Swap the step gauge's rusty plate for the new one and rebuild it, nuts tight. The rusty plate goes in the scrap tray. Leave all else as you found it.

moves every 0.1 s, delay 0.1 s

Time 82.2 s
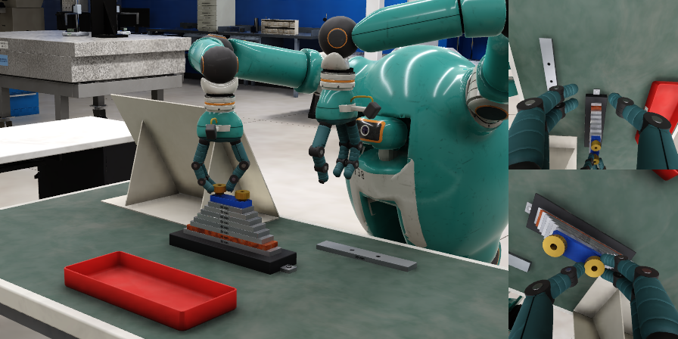C512 R483587630500600499400500503019t500481645i512518647m488517646e476531705 L535574592500600500435500424042t500530646i512471647m488471647e608503581

R500500501500441500500t500509497
R500500501500442500500
R500500500500442500500
R500500500500445500500
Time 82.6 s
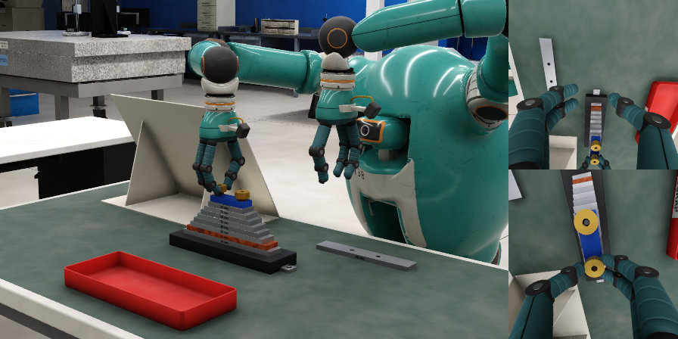C512 R483587630500600500434500425019t500481645i512518647m488517646e476533705 L535574592500600500435500424042t500530646i512471647m488471647e608503581

R500500500500465500500
Rt500507498i500493498m500495499
R501500500t500506498i500494498m500496499
hold
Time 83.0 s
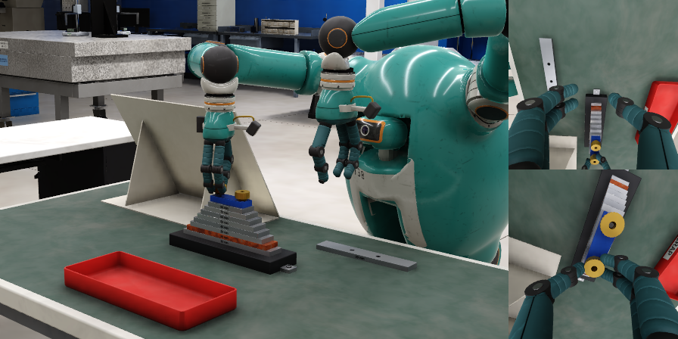C512 R483587630500600500470500405019t500481645i512518647m488517647e476534705 L535574592500600500435500424042t500530646i512471647m488471647e608503581

Rt500504499i500496499m500497499
Rt500501500i500498500m500499500
R501500500500501500500t500499500i500501500m500501500
R501500500500505500500t500498500i500502500m500502500
R500501500500511500500t500497500i500503500m500503500
R500500500500530500500t500496500i500504500m500504500e500495501
